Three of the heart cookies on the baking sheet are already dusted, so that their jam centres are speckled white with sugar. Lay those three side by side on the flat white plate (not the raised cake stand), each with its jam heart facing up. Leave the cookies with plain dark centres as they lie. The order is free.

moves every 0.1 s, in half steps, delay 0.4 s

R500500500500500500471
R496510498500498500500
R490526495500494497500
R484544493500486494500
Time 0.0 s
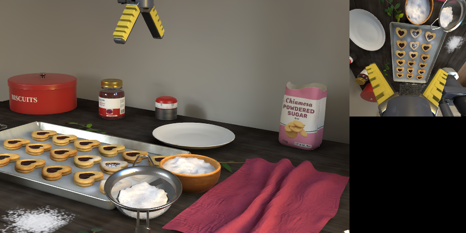C514 R483523486499600500450499413088e447445471

R478558490498476491500
R477562488498470488500
R477562488498466488500
R478562490500466487500
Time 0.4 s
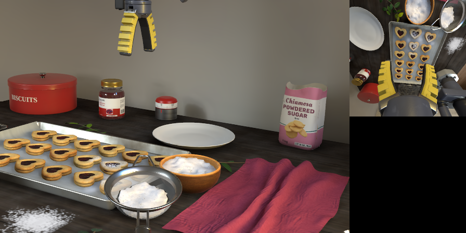C514 R482527485501600500453500412060e447445471

R479562491500466487500
R481562493498466488500
R484562493498466488500
R482562491500466487500
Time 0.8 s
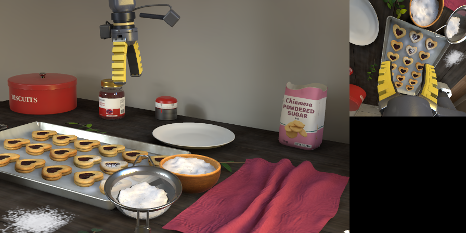C514 R477540483509600500475502403060e446450472

R486562493500466487500
R486566493498468488500
R489568496500468487500
R492562497499474490500
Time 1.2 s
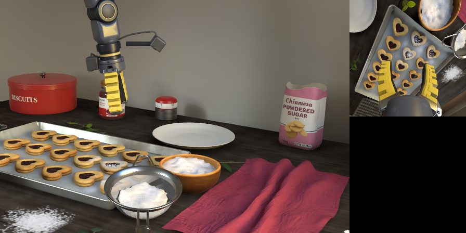C514 R473552481516599502497502400060e447458473

R495550497500486494500
R497534500
R500518500
R501510502
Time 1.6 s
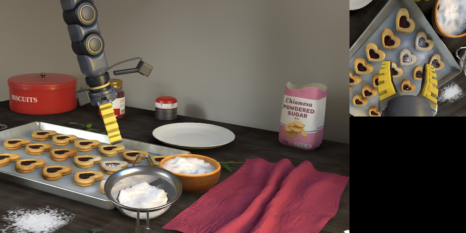C514 R470568480525597507525501403060e449470477

hold
hold
hold
R500502500
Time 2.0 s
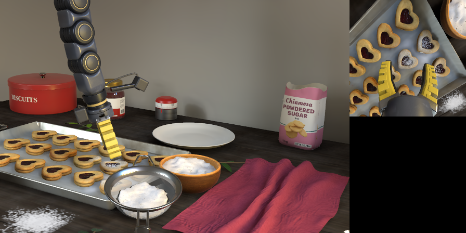C514 R470574480527596508528500404060e451478479

hold
hold
R499502498
R499512498
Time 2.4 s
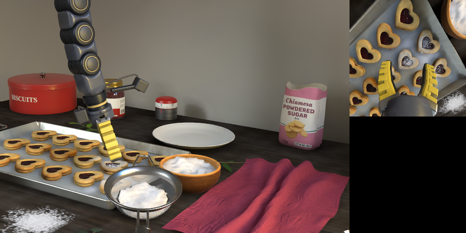C514 R470575480527596508528500404060e452479480

R497524497
R496528498
R499524498
R500518500
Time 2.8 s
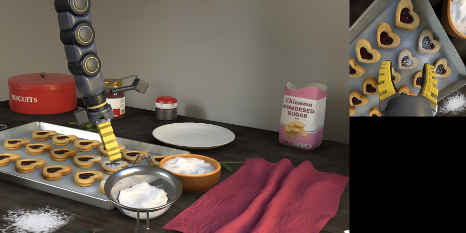C514 R470576480527596508528500404060e452479480

R500512500
hold
hold
R500500500
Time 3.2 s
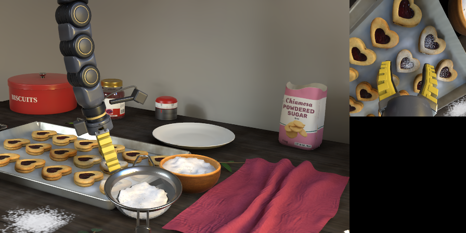C514 R469581479527596508528500404060e453484481

hold
R500500500500500500486
hold
hold
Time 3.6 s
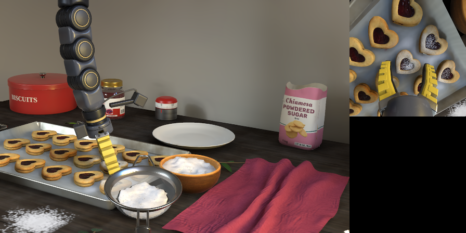C514 R469582479527596508528500404060e454486482

hold
R500500500500500500495
hold
hold
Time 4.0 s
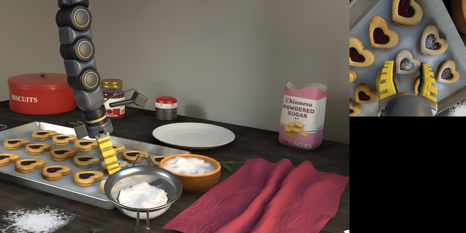C514 R469582479527596508528500404050e454486482

R500482500
R504464505
R521450527
R538448551
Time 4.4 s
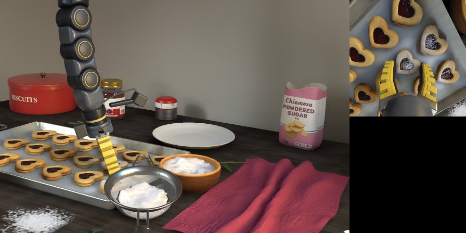C514 R469582479527596508528500404050e453486482

R553462568502498499500
R561480577
R562492582500498497500
R563496583
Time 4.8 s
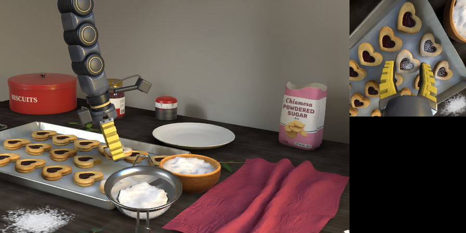C514 R472574483527596508528500404050e452479481

R563500583503498497500
R562500582
R564498582
R562500582502500496500
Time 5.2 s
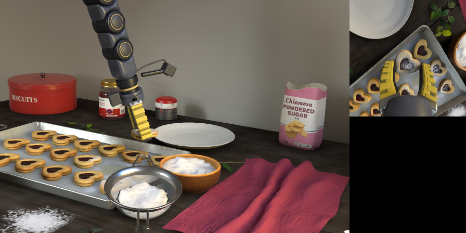C514 R485570500528596509529500404050e455476487

R560500580502498496500
R556500575
R550504568502498499500
R544508557
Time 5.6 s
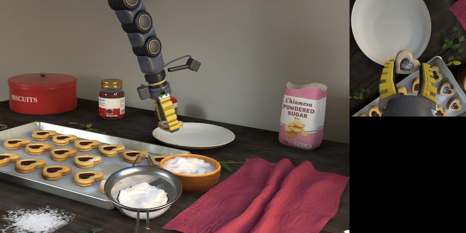C514 R499570518528595510530501405050e460483495

R539512548e508564528
R528522536502500499500
R517528523
R508522512
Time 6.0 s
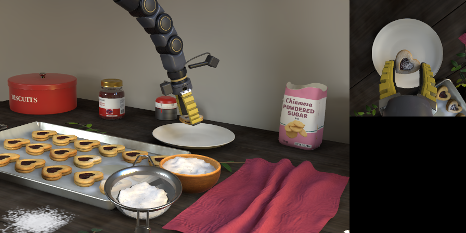C514 R511571533530595511531502405050e464493504

R503512503
R501504502
hold
hold
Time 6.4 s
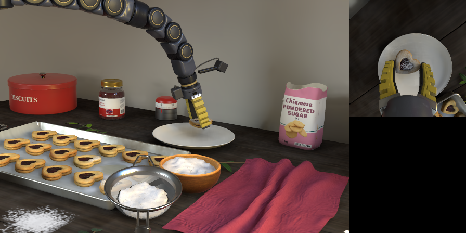C514 R516576540530595512532502405050e465507508

hold
R502512499
R502524499
R502524499
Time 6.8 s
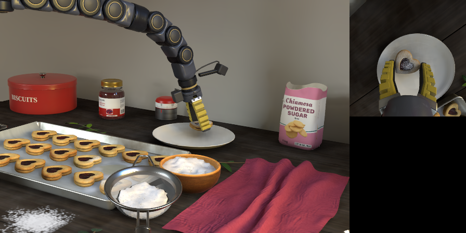C514 R517577540530595512532502405050e466509508

R500514500
R500506500
hold
hold
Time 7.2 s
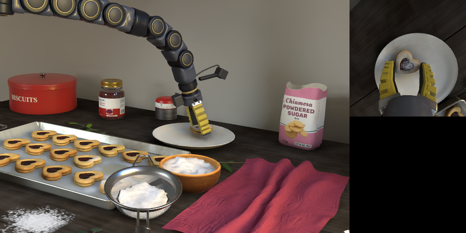C514 R517580540530595512532502405050e466512508

hold
R500500500500500500510
hold
hold
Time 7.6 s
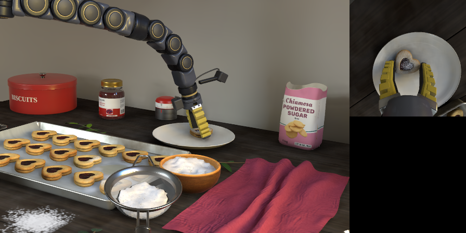C514 R517581540530595512532502405050e466514508

hold
hold
hold
R499480498
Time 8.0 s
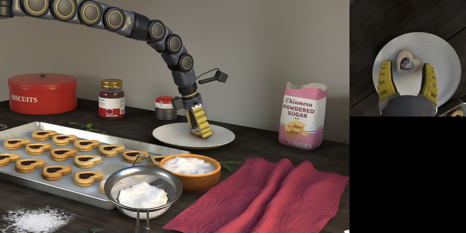C514 R517581540530595512532502405059e466514508

R496462493
R491458477
R481466459500502500500
R474470451498502501500
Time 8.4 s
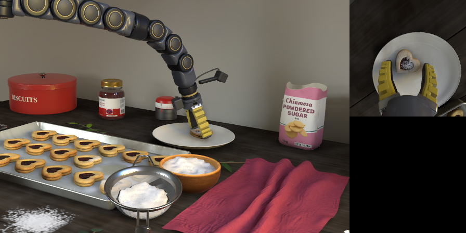C514 R517581540530595512532502405059e466514508

R467478439497504503500
R460488426498506504500
R451496415498506504500
R446500409498506504500
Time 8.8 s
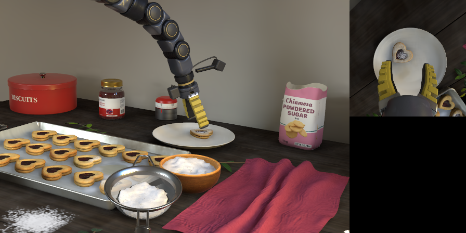C514 R514572534530595512531502405059e465500506

R448500408498506504500
R448500405498508507500
R447502404498508507500
R446500406498508504500
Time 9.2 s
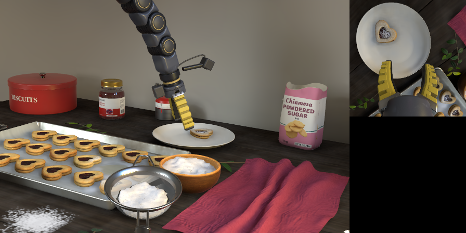C514 R504570518529595510527502404059e463487497

R448502408497508505500
R449500407498506504500
R447500404497506505500
R447500404497508505500
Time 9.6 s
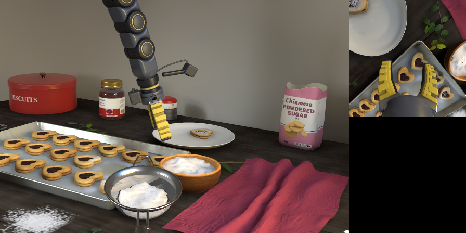C514 R494570500526596508522502403059e461479485

R448502408498508504500
R452506412
R459514427500502503500
R473522452e502520480
